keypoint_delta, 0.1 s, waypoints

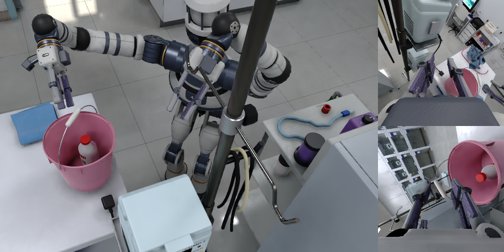R -297 756 664, 31 43 -85, 12 87 48, 46. L 31 637 552, -44 53 -72, -88 -40 25, 30. Camera 1966, 7 78 62, 100 -8 0

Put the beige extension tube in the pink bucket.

R500503500509498503498493494 L508493503521500485516490490
